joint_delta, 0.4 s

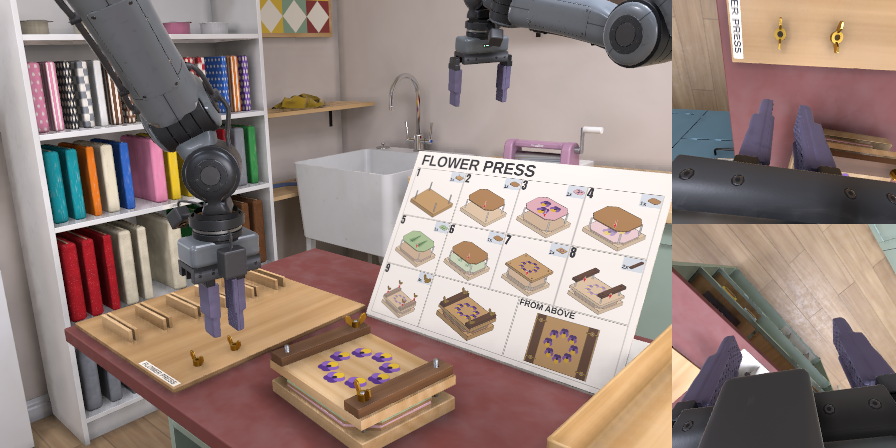R joints 43 -6 -12 68 0 -102 14, 662 -126 1200, 16 -3 -99, -2 -100 3, 94. L joints 4 74 -49 102 -46 -26 -59, 268 451 953, 3 2 -100, 37 -93 -1, 24. Torso joints 772. Base. Camera -509 491 1286, 94 -24 -26, -26 -96 -4

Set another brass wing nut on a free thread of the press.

R500500500500500500500500 L580427521341421548481500 B500500500
